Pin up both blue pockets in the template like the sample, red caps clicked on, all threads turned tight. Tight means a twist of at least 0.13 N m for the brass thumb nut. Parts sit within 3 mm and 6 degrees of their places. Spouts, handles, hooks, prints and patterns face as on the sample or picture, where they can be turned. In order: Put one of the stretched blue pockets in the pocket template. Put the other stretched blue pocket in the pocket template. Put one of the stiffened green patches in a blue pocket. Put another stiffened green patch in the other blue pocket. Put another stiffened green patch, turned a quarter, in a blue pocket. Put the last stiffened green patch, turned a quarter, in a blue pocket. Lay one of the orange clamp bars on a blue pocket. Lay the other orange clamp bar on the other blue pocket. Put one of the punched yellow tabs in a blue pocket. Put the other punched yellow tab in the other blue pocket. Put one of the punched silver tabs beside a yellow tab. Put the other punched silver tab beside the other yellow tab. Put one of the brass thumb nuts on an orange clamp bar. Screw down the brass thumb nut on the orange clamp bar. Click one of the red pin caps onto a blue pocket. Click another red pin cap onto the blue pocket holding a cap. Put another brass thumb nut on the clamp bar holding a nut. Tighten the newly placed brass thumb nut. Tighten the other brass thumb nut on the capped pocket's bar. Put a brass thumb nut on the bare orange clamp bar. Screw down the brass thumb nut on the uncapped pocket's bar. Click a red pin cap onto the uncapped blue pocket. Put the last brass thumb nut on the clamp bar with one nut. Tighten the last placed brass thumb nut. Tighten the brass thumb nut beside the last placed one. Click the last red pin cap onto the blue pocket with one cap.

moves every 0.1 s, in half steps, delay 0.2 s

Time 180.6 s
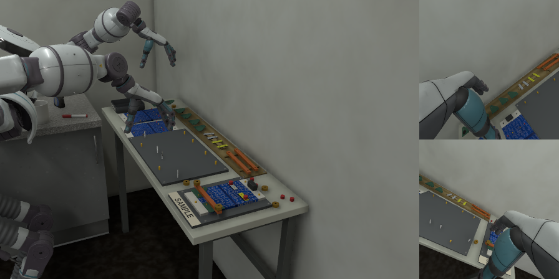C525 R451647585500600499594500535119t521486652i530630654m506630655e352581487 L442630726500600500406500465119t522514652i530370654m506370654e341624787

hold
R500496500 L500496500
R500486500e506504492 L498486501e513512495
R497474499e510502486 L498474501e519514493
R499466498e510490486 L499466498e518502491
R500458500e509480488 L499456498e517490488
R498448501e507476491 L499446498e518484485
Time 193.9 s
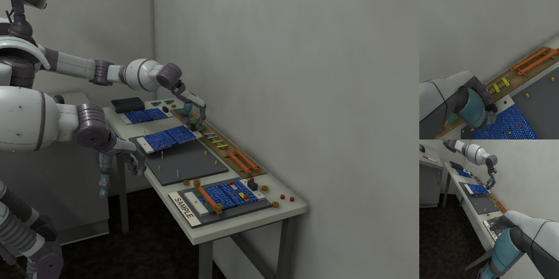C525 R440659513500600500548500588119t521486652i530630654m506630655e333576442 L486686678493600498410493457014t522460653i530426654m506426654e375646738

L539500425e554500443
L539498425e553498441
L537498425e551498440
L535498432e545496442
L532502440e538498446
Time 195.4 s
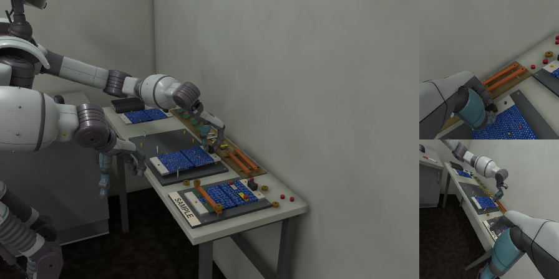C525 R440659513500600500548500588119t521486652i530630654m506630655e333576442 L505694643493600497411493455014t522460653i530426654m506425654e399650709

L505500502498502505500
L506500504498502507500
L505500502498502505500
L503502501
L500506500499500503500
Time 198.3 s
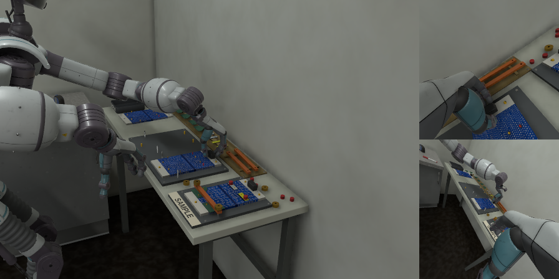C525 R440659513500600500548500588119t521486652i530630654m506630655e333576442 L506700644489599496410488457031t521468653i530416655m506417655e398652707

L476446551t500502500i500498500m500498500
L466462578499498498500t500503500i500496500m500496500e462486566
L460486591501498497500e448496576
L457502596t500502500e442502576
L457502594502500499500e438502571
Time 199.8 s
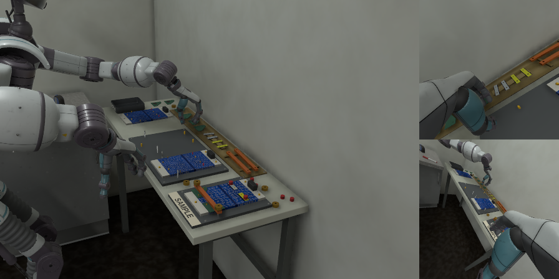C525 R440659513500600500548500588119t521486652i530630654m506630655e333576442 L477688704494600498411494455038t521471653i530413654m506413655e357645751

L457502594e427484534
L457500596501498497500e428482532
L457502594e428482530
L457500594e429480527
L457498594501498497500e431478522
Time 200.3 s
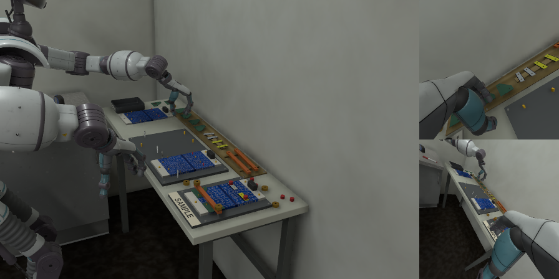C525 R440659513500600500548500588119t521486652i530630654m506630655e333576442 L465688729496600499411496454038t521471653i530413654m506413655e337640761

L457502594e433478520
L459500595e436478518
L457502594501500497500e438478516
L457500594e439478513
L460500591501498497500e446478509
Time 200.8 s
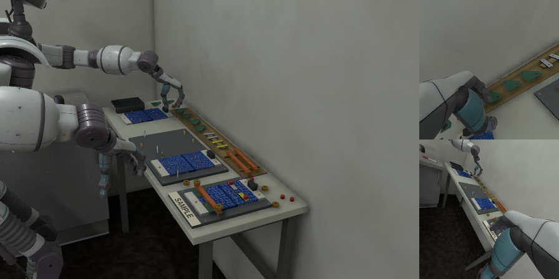C525 R440659513500600500548500588119t521486652i530630654m506630655e333576442 L453688755498600500412498453038t521471653i530413654m506413655e319635767

L465508574
L473514556
L486528533
L496530512
L500524500
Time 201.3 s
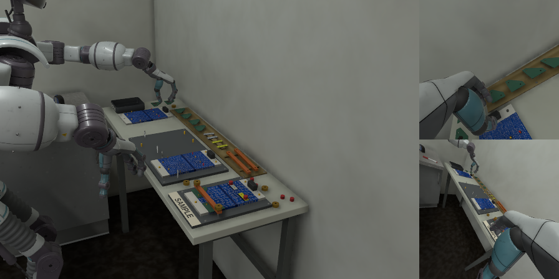C525 R440659513500600500548500588119t521486652i530630654m506630655e333575442 L443690776499600500412499453038t521471653i530413654m506413655e306630769

L500508500501500497500
hold
hold
L501512497
L502526499501498502500
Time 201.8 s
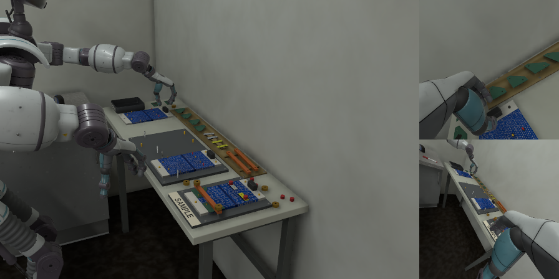C525 R440659513500600500548500588119t521486652i530630654m506630655e333575442 L443694778500600501412501453038t521471653i530413654m506413655e305632768

L502534499
L500532500
L498526501
L498518501
L500508500
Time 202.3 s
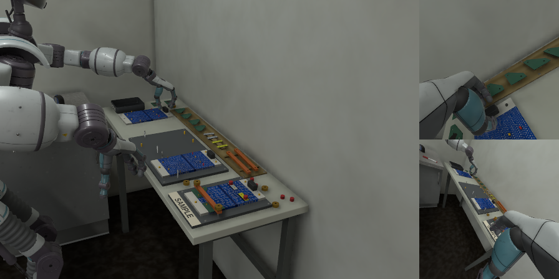C525 R440659513500600500548500588119t521486652i530630654m506630655e333575442 L443700777499600501412500452038t521471653i530413654m506413655e306634767

hold
hold
Lt500497500i500503500m500504500
Lt500493500i500506500m500507500
Lt500490500i500509500m500510500
Lt500489500i500510500m500510500
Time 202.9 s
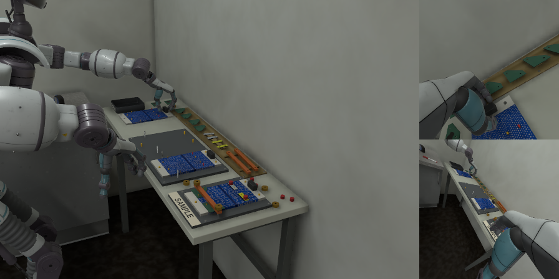C525 R440659513500600500548500588119t521486652i530630654m506630655e333575442 L443703777500600501412500452036t521471653i530414654m506414655e306635767

Lt500491500m500505500
Lt500497500i500505500m500499499
Lt501495498i500503498m500503498
Lt502483494i499511496m500508497
Lt503472489i499518493m500511496
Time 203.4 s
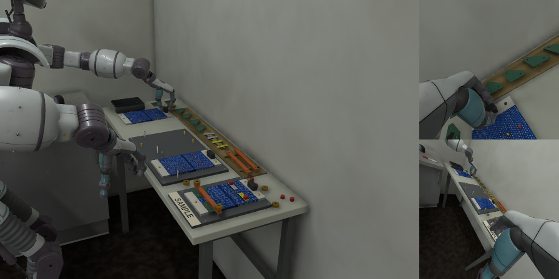C525 R440659513500600500548500588119t521486652i530630654m506630655e333575442 L443702777500600501412500452017t521460654i530424655m506422654e306635767

Lt504469487i499520492m500511496
Lt504468487i500521492m501512496
hold
hold
Lt503470488i499520492
Lt503471489i499519493m500511496
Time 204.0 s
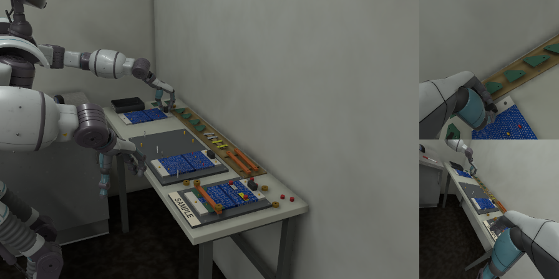C525 R440659513500600500548500588119t521486652i530630654m506630655e333575442 L443703777500600501412500452013t522459653i530425654m506425654e306635767

L500490500499500503500t502473490i499518494m500510496
L500472500498500505500t502474490i499517494
L503450497496500506500m500509496e513476508
L506430494494500508500t502475491i500515494
L514426478493500511500t502476491m500508497
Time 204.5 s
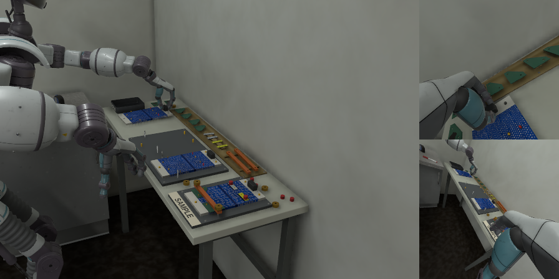C525 R440659513500600500548500588119t521486652i530630654m506630655e333575442 L443699777498600500412498452014t522459653i529426654m506425654e307634767

L523438456492502513500
L529460437493502511500t502474491i499514495
L534480427t502473490
L534494422499502503500e546508492
L532498423e545508490
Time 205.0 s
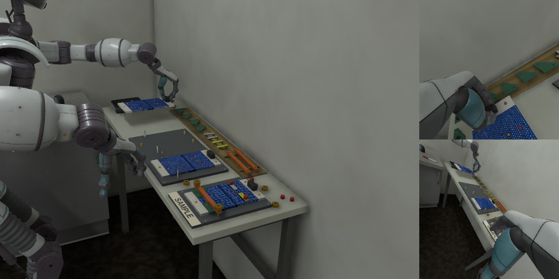C525 R440659513500600500548500588119t521486652i530630654m506630655e333576442 L448684767490599495413489453014t521461653i530427654m506426654e315630768

L532498423501502502500e547512490
L534500422e550514486
L534500422499502503500e550516485
L534494422e552512484
L532502421e553514481
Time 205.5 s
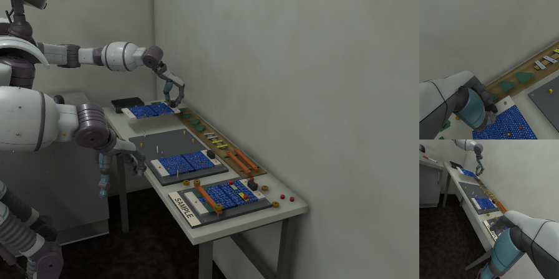C525 R440659513500600500548500588119t521486652i530630654m506630655e333576442 L457684746489599495412489454014t521460653i530426654m506426654e327634766

L534498422e555514481
L532498423501502502500e554514479
L532500421e555514476
L534496422498502501500e555510474
L534500422498502501500e556512472
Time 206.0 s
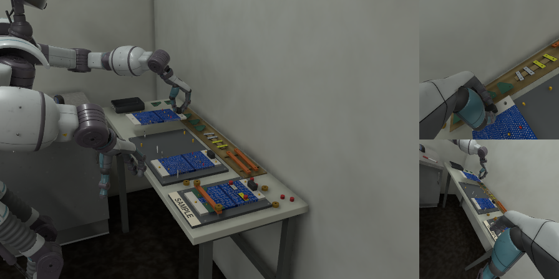C525 R440659513500600500548500588119t521486652i530630654m506630655e333576442 L466684725489599496412488455014t521460653i529426654m506426654e341637761

L532500423e557512469
L532500423501502502500e558510467
L530500430e553508469
L527506438e545510471
L519518453498502501500e532514476
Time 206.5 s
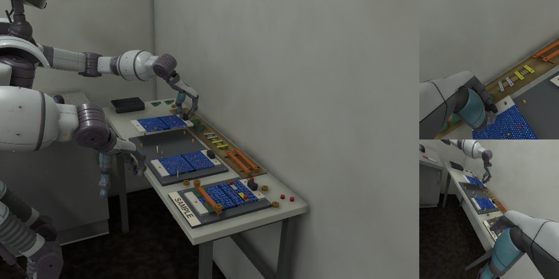C525 R440659513500600500548500588119t521486652i530630654m506630655e333576442 L475684705489599496411488456014t521460653i529426654m506426654e357640753

L514532467e519518481
L508540480e508518487
L503538490
L499526498
L498512501
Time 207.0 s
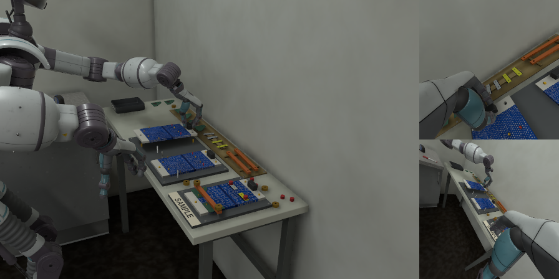C525 R440659513500600500548500588119t521486652i530630654m506630655e333576442 L480691695489599495410488457014t521460653i529426654m506426654e364644747

hold
hold
hold
L502500499504498499500
L502502499506498498500
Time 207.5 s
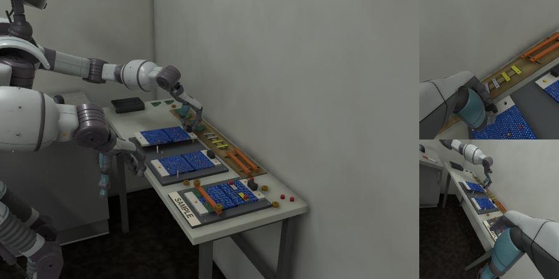C525 R440659513500600500548500588119t521486652i530630654m506630655e333576442 L479694695489599495410488457014t521460653i529426654m506426654e364646746

L501504497
L500506500
L500508500500500500500
L500510500
L500514500
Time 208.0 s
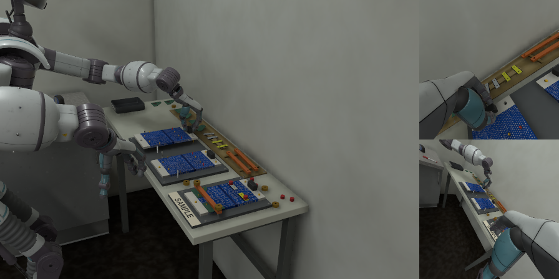C525 R440659513500600500548500588119t521486652i530630654m506630655e333576442 L480695695490600498411490456014t521460653i529426654m506426654e364647746

L500516500
L500516500
L500514500
L500510500
hold
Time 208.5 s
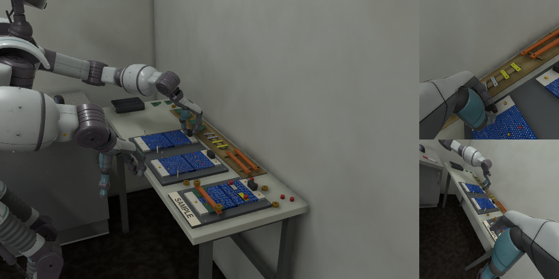C525 R440659513500600500548500588119t521486652i530630654m506630655e333576442 L480699695491600498411491456014t521460653i529426654m506426654e364649745

hold
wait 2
L500500500500500500500t500486496i500507498m500504499
Lt500501500i500501500m500501500
Li500499500m500499500
L500502500
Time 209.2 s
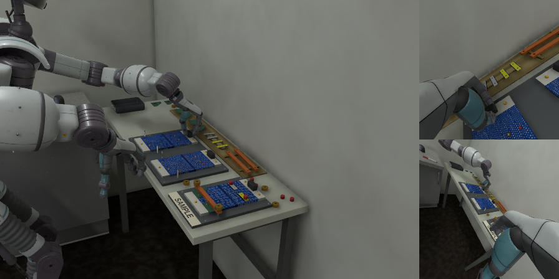C525 R440659513500600500548500588119t521486652i530630654m506630655e333576442 L480700695491600498411491456014t521461653i530426654m506426654e363649745

Lt500499500i500499500m500498500
Lt500500499i500498500
Lt500504500i500494500m500494500
Lt500506499i500492500m500493500
Lt500504500i500494500
hold
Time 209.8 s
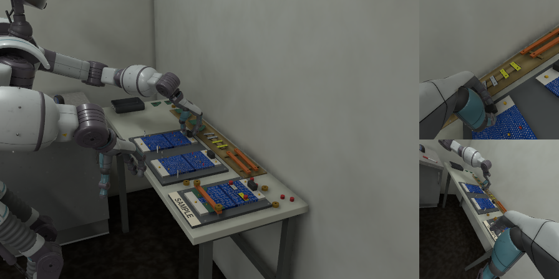C525 R440659513500600500548500588119t521486652i530630654m506630655e333576442 L480700695491600498411491456021t521464653i530423654m506423654e363649745

L500490500
L500476500t501499500
L500466500e505480507
L500466500
L501472502
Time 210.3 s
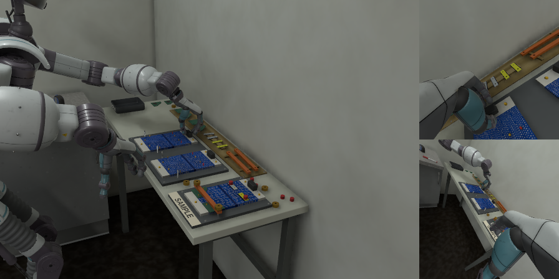C525 R440659513500600500548500588119t521486652i530630654m506630655e333576442 L480698695491600498411491456031t521468653i530417654m505417654e364649745

hold
L500498500
hold
hold
Lt500501501i500498502
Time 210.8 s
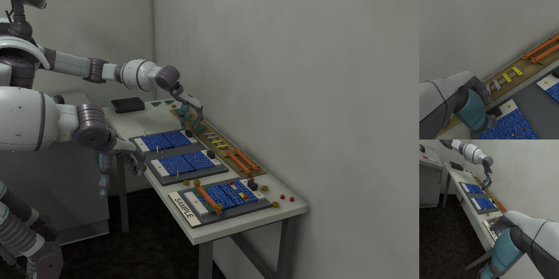C525 R440659513500600500548500588119t521486652i530630654m506630655e333576442 L480693695491600498411491456030t522467653i530417654m505417654e364646746

Lt500511502i499486503m501509495
Lt500527502i496470502m501523474
Lt500536500i494466499m502525455
Lt500534497i493470496m503514453
Lt500521496i496483496m502505468
Lm500501486
Lt500504499m500502494
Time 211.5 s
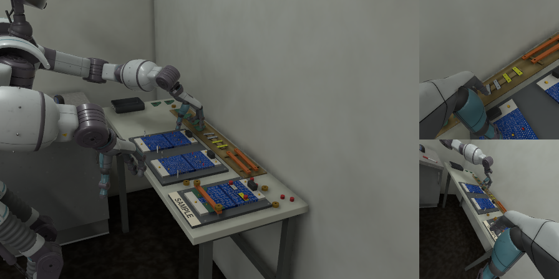C525 R440659513500600500548500588119t521486652i530630654m506630655e333576442 L480693695491600498411491456072t521504654i524378655m508444609e364646746

hold
hold
L500494500
L501488502
L503488508500498500500
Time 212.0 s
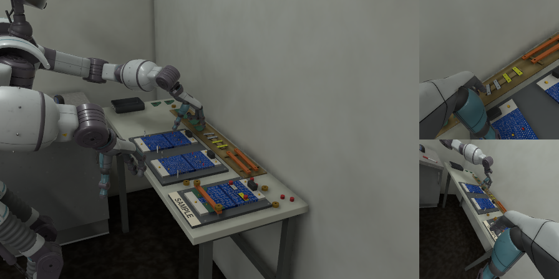C525 R440659513500600500548500588119t521486652i530630654m506630655e333576442 L480693695491600498411491456086t521514652i522370653m508446593e364646746

L505492515502496499500t500498501i500502501
L511496524501496497500t500495501i499505501
L513498531501494496500t500492501i499508501
L515500537501492496500t500491501i500509501
L517500541501492496500t500490500i500509500
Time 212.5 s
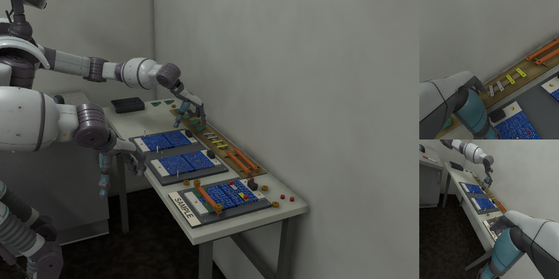C525 R440659513500600500548500588119t521486652i530630654m506630655e333576442 L481690698492600498411492454081t522512652i522373654m508446593e364645747

L517500543503492497500t500489500i500509500
L517500543503492497500t500489500i500510500e498492505
L517500541501494496500t500489500i500510500e496492506
L517500541501492496500t500490500i500506500e496494506
L516500539502492495500t500496500i500506500
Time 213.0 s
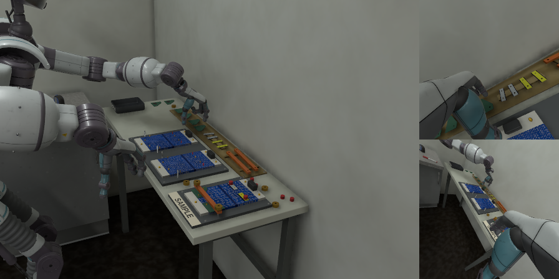C525 R440659513500600500548500588119t521486652i530630654m506630655e333576442 L486690709495600499415495448057t522495653i521389654m508446593e363644748

L516500539502492495500t500497500i500504500
L513500531502492495500t500498500i500505500m500500499
L508504523502492495500t500490500i501511500m500500497
L507508519t500499500i500501500m500499500
L509512518i500497500m500500501
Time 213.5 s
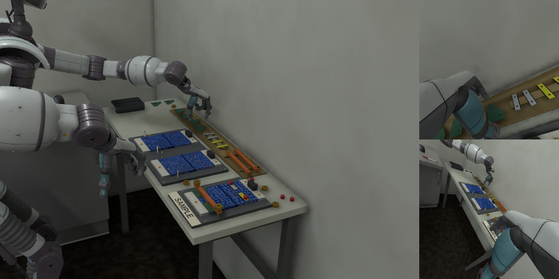C525 R440659513500600500548500588119t521486652i530630654m506630655e333576442 L490690719499600500419499442044t522486653i521399654m508446593e363643748

L507518514
L503524509
L502524506
L501520502
L500516500
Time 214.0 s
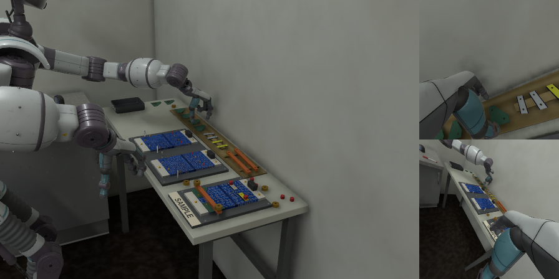C525 R440659513500600500548500588119t521486652i530630654m506630655e333576442 L491694723500600501420501440042t522485653i522399654m508446593e362645748

L500512500
L500506500
L500502500
hold
hold
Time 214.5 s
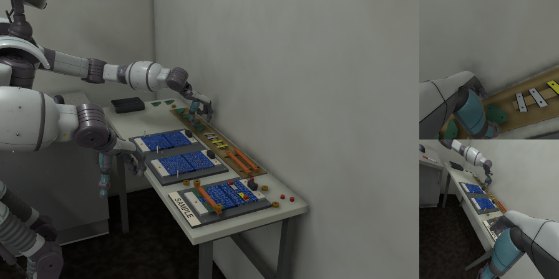C525 R440659513500600500548500588119t521486652i530630654m506630655e333576442 L492698724500600501420501440042t522485653i522399654m508446593e362647747

L500514500
L501528502e499506498
L500530500e499506498
L500520500
hold
L500504500
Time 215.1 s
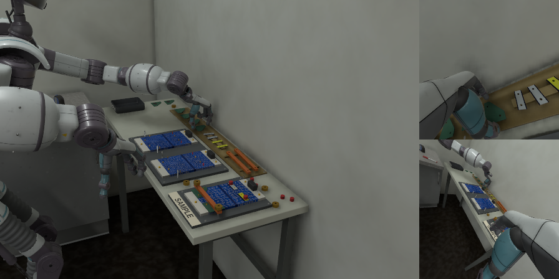C525 R440659513500600500548500588119t521486652i530630654m506630655e333576442 L492702724500600501420501440042t522485653i522399654m508446593e362648747

L500500500t500498500i500502500
Lt500495500i500505500
hold
Lt500499500i500501500m500500499
Lt500499500i500501500
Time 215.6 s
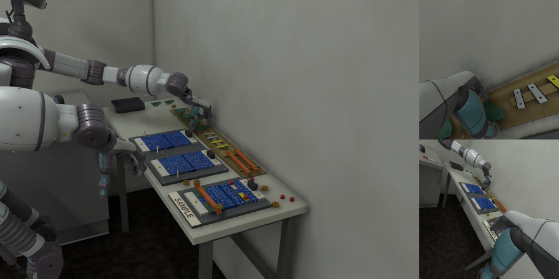C525 R440659513500600500548500588119t521486652i530630654m506630655e333576442 L492704724500600501420501440039t522483653i522401654m508446593e362648747

Lm500500498
hold
hold
L500498500
L500496500
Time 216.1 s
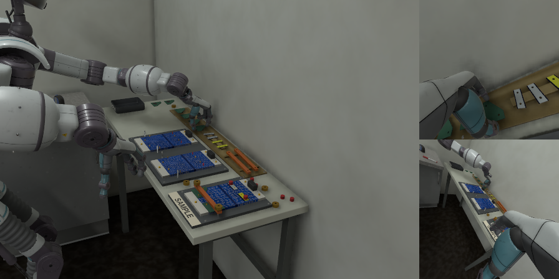C525 R440659513500600500548500588119t521486652i530630654m506630655e333576442 L492704724500600501420501440036t521481653i522403654m508446591e362648747

L500494500
L500494500
L500492500
L500490500
L500488500
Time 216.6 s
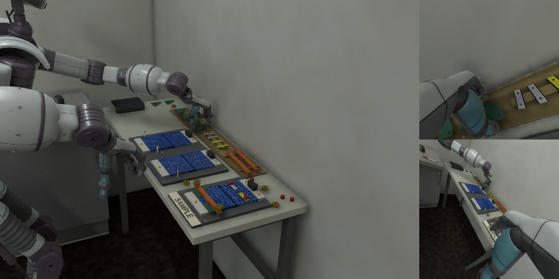C525 R440659513500600500548500588119t521486652i530630654m506630655e333576442 L492703724500600501420501440036t521481653i522403654m508446591e362648747

L500492500
hold
hold
L499480498
L497460492
